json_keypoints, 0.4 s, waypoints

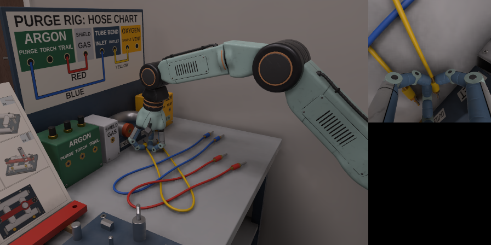R 637 -51 0, 17 -1 -99, 99 -2 17, 5, tips 0 -6 131, 12 12 131, -9 0 130. Base. Camera 142 628 419, 44 -82 -36, -88 -48 2
{"arm": {"points": [616.6, -49.1, 118.6, 624.2, -50.2, -1.8, 649.0, -50.8, 2.4], "thumb": [0.0, -5.5, 130.9], "index": [12.5, 11.8, 131.5], "middle": [-8.9, -0.4, 130.5]}, "base": [0.0, 0.0, 0.000]}

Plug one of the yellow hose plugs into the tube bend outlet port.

{"arm": {"points": [618.4, -49.3, 118.9, 626.7, -50.4, -1.3, 646.5, -50.7, 1.8], "thumb": [0.0, 7.6, 120.4], "index": [-5.4, -3.2, 115.8], "middle": [10.1, -6.3, 114.9]}, "base": [-0.1, 0.5, 0.000]}
